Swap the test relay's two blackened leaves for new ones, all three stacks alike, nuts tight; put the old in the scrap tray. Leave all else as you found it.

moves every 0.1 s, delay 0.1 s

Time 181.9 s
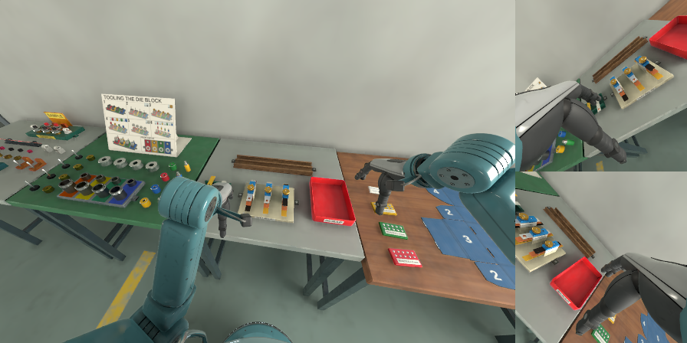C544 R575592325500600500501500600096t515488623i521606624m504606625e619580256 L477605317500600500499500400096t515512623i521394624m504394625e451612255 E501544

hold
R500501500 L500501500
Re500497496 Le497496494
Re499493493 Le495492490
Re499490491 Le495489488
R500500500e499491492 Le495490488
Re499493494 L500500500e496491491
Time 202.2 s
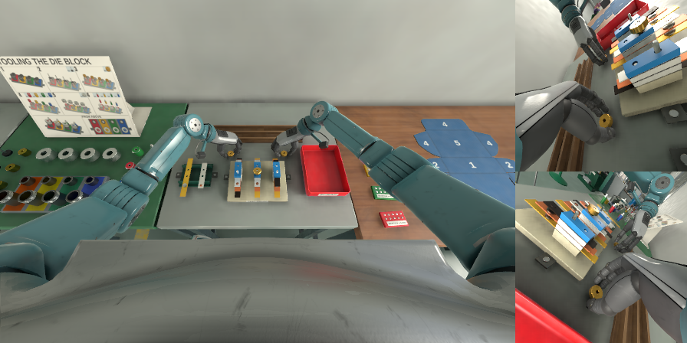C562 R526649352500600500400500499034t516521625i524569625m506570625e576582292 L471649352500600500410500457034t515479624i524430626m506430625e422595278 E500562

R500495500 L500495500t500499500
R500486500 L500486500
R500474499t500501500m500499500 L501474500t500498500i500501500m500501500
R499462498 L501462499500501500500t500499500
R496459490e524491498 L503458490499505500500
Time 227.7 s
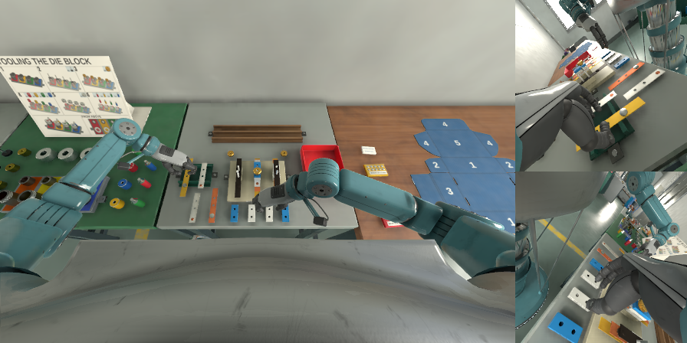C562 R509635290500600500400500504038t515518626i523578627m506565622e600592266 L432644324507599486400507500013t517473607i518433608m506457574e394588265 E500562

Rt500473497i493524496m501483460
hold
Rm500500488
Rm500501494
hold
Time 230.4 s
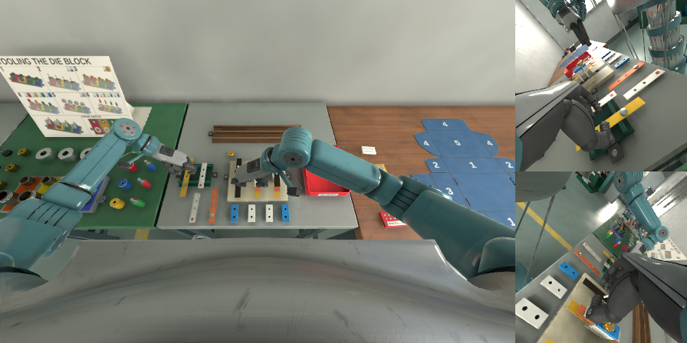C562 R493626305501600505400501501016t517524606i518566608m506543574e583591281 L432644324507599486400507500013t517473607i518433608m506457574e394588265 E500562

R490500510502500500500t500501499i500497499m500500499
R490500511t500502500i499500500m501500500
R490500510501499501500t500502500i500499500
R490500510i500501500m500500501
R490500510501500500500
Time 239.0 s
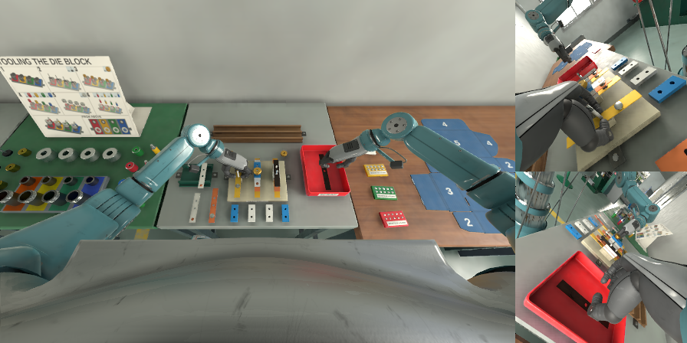C562 R565633327500600504400500499013t517527607i517567608m506544574e618573265 L482646322504599486400505502007t518469607i518439608m506456564e417596273 E500562

R454498491 Lt500504500i499496500m500500502
R443500488501500501500 L500499500t500502500m500501505
R438500488502500502500 L500491500m500500506
R439500488502500502500 L499482500m500500506
R443500488502500501500 L500470501m500500505
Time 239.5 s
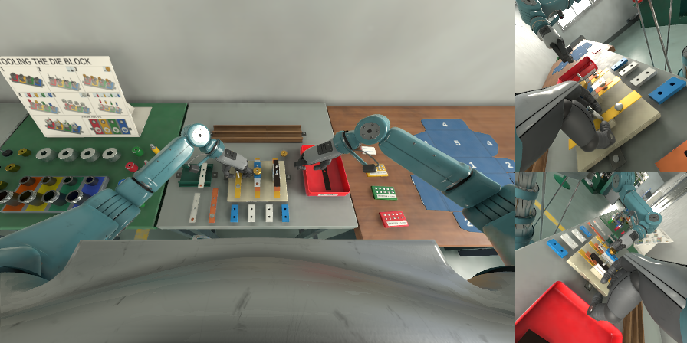C562 R536631321498600506400498499013t517527607i517567608m506544574e609581271 L482643321504599486400505502012t518473607i517434608m506456569e416596274 E500562

R449501489502500501500 L498464501
R464509493 L486472501500500501500
R480517496 L473486501m500500501
R491521498 L457495503500499502500
R498520499 L445499504499498502500
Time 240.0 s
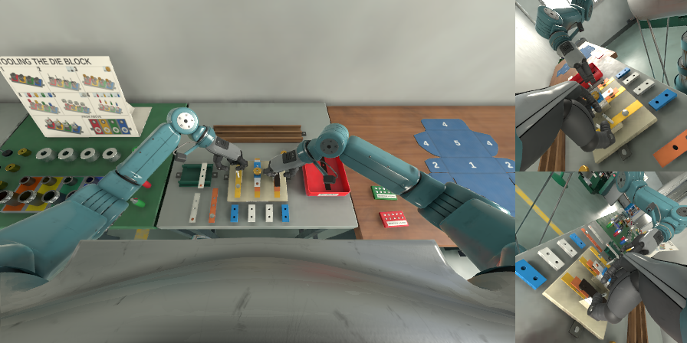C562 R517634317497600508400497499013t517527607i517567608m506544574e599587274 L476631322503599486400504502012t518473607i517434608m506457573e410593275 E500562

R500514500 L442501504499498502500
R500508500t501503500i501497500 L447506504500499502500
R500504500t501505500i501494500 L463518503
L480529501500499501500
Rt500503500i500494500 L492530500
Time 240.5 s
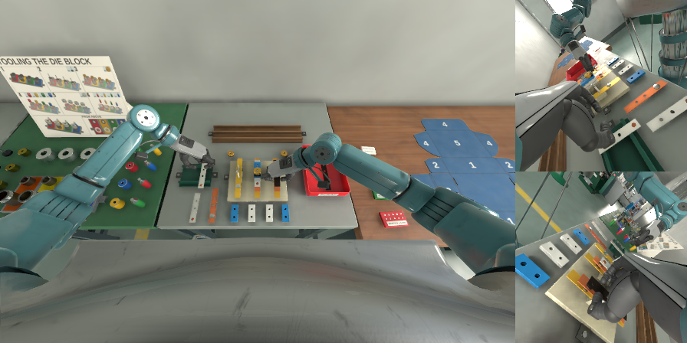C562 R516641317497600508400497499010t518529607i518564608m506544574e598589273 L449634324501599486400501499012t518473607i517434608m506457574e397588269 E500562

Rt500498499i500499499 L498523500
R501500500t500500499i501497498m500500498 L500513500
Rt500502498m500500497
Rt500503499i500497499m500500497
Rt500503499i500496499m500500497
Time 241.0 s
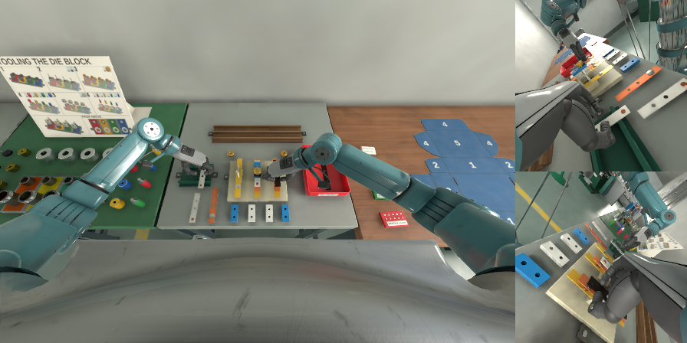C562 R516641317497600508400497499007t518530606i519561608m506544572e598589272 L447644324500599486400500499012t518473607i517434608m506457574e399590268 E500562

Rm500500497
Rm500500497 L500501500
R500498500m500500497 L500506500
R500495500 L501511500500501500500
R500489501m500500497 L501512501
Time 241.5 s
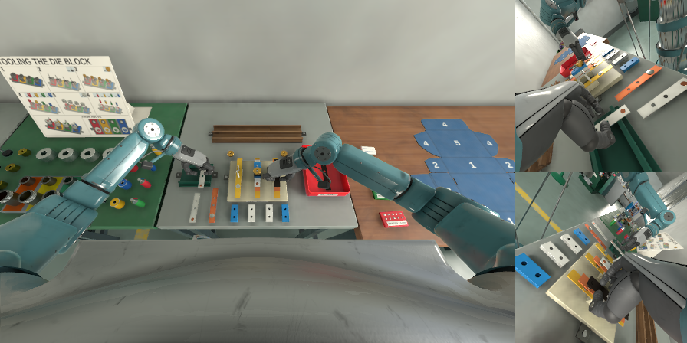C562 R516641317497600508400497499006t518531606i518561608m506544568e598589273 L447645324500599486400500499012t518473607i517434608m506457574e399590268 E500562

R500484500 L500512501
R500481500 L500509500
R501480500 L500505500t500497500i501503500
R507482502 Lt500495500i501506500
R515486504499500500500
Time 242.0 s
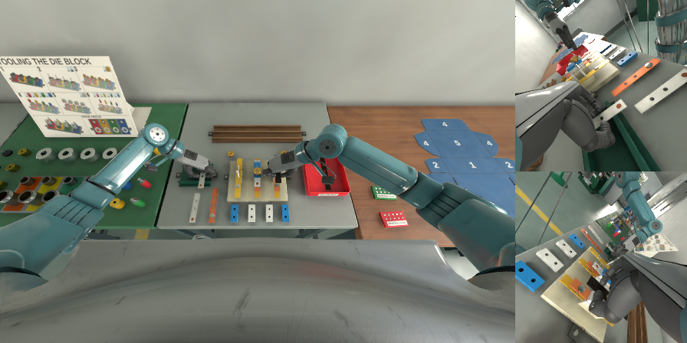C562 R517632317497600508400497499006t518532606i518561608m506544565e600587274 L447650324500599486400500499012t518472607i517434608m506457574e401592268 E500562

R530493507498500500500 Lt500497500i501506500
R543498510498500499500 Lt500501499i500502499
R552500512497500499500 Lt500499498i500503498m500500498
R556500513496499499500 Lt500498498m500500497
R556500512497499499500 Lt500496498i500504498m500500497
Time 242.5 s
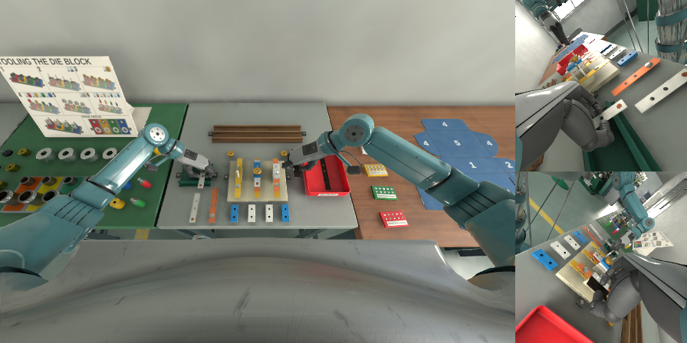C562 R534629321498600505400498500006t518532606i518561608m506544565e609580271 L447650324500599486400500499007t518470606i518439608m506457573e401592268 E500562

R552500512497500498500 Lt500496499m500500497
R541504509 L500498499t500497499m500500497
R528509507498500499500 L500495500i501504499m500500497
R515521504 L500489500m500500497
R505533501 L500483500
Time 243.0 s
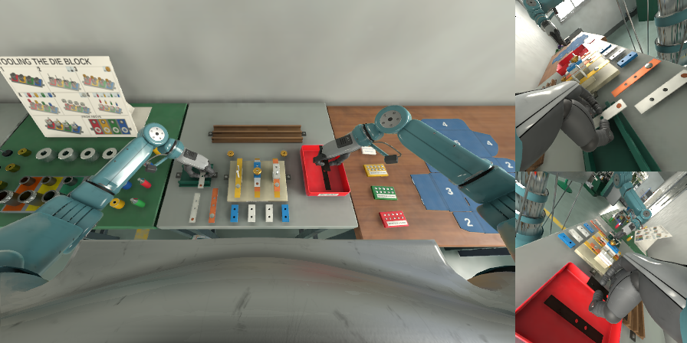C562 R559630326500600500400500499006t518532606i518561608m506544565e616574268 L447649324500599486400500499006t518469607i518440608m507456568e401591268 E500562

R500539499 L500476500t500497498m500500497
R500539500e490512501 L502472500
R500531500 L509470500
R500521500 L519472500499500500500
R500513500 L535479499
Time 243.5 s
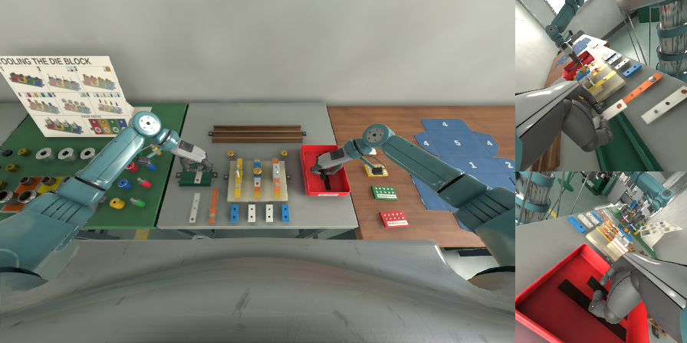C562 R560649327500600499400500499006t518532606i518561608m506544565e611580268 L448636324500599486400500499006t518469607i518439608m507456565e397589269 E500562

R500508500t500501499i501496498 L551487498
R500504500i500499500 L560494498499500499500
Rt500499500i500501500 L564498498
R500500500t500498500i500502500 L564500498499500499500
Rt500497501i500502500 L564500498
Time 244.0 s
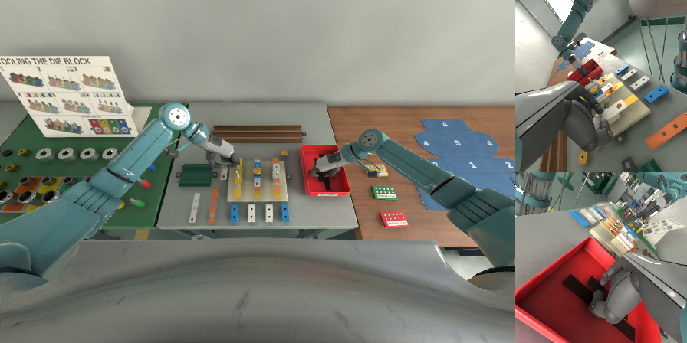C562 R560653327500600500400500499006t518531606i518562609m506544565e609582269 L475630323500599485400500499006t518469607i518439608m507456565e411592276 E500562

Rt500497500i500503500 L564500498499500500500
R500499500t499497500i499505500m500500501 L563500498
R500492500i499504499m500500505 L556500498
R500483500t500499500m500500506 L545500498
R500471500m500500506 L527503499500500499500
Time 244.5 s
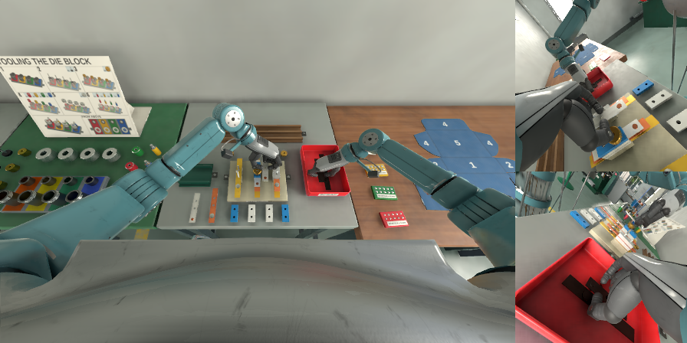C562 R560652327500600500400500499013t517527606i517567608m506544566e610582268 L509630322500598483400500500006t518469607i518439608m507456565e434592284 E500562

R500463500m500500505 L512505500
R500468500i500499500 L504505500
R500478500 L501504500
R500489500
hold
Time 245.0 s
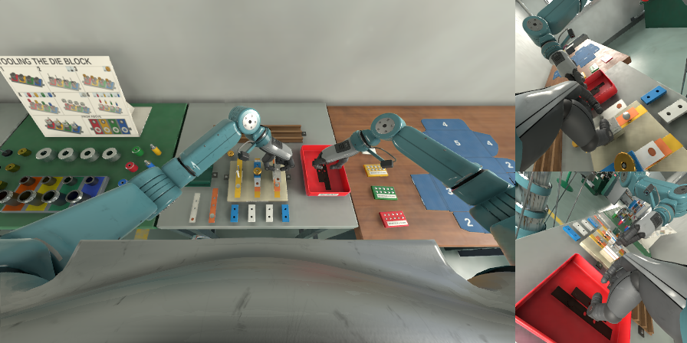C562 R560636327500600500400500499014t517527607i517567608m506544574e615576268 L517632322501598483400501500006t518469607i518439608m507456565e441592285 E500562

hold
R500500500
hold
Rt500498504i500504506m499500504
Rt500488513i500516515m499505522
Rt500474517i503530516m498527543
Rt499467512i506532509m500552545
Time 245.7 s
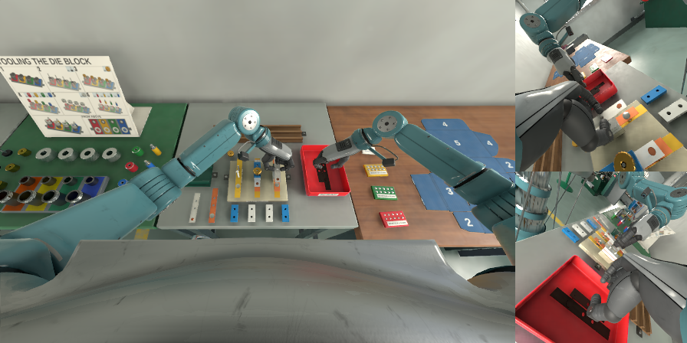C562 R560635327500600500400500499026t518520615i517578620m506545588e615576268 L517632322501598483400501500006t518469607i518439608m507456565e441592285 E500562

Rt499474505i505519503m499555528
Rt498486500i504506500m503534508
Rt498494499i502503500m502518500
hold
L500500500500499500500
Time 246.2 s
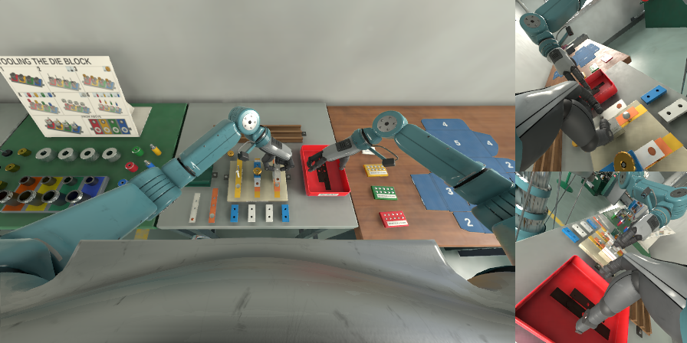C562 R560635327500600500400500499096t516489623i523602626m506602626e615576268 L517632322501598483400501500006t518469607i518439608m507456565e441592285 E500562

L500503500500499499500
L501506500499498498500
L501509500
L500511499
L499511500
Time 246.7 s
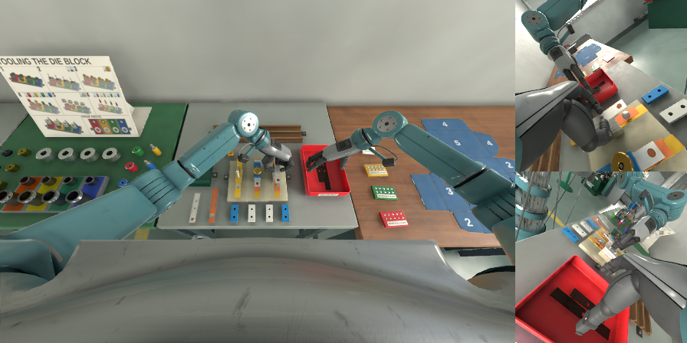C562 R560635327500600500400500499096t515488623i524606624m507606626e615576268 L517634322503598482400503497006t518469607i518439608m507456565e441593284 E500562

L500510500
L500506500
hold
hold
Rt500502501i500493502m500497500 L500501500503500500500
